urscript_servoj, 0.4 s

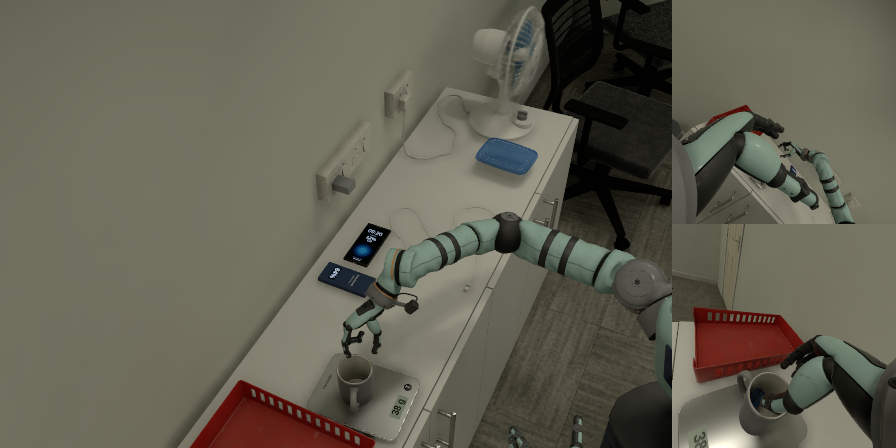R joints 71 74 -41 80 101 -66 52, 673 -344 176, 11 37 -92, 99 -11 7, 27, tips 13 12 104, 13 67 105, 5 37 61. L joints 65 42 -3 117 -116 71 -97, 491 55 413, -21 -98 6, -96 22 19, 81, tips 13 10 103, 18 -89 104, 3 -89 105. Torso joints 166. Camera 909 559 1453, -16 -70 -69, -96 28 -6
servoj([1.2346, 1.2909, -0.7115, 1.3889, 1.7712, -1.1456, 0.8993]) # right
rq_move(169) # right
set_thumb([0.013, 0.012, 0.104]) # right
set_index([0.013, 0.067, 0.105]) # right
set_middle([0.005, 0.037, 0.061]) # right
servoj([1.1397, 0.7364, -0.0452, 2.0469, -2.0322, 1.2438, -1.6986]) # left
rq_move(0) # left
set_thumb([0.013, 0.010, 0.103]) # left
set_index([0.018, -0.089, 0.104]) # left
set_middle([0.003, -0.089, 0.105]) # left
set_torso([0.166])

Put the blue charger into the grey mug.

servoj([0.9976, 1.6180, -0.6058, 1.8841, 1.4728, -0.8099, 1.1511]) # right
rq_move(149) # right
set_thumb([0.013, 0.009, 0.104]) # right
set_index([0.013, 0.070, 0.105]) # right
set_middle([0.005, 0.037, 0.062]) # right
servoj([1.1407, 0.7369, -0.0456, 2.0447, -2.0320, 1.2441, -1.6994]) # left
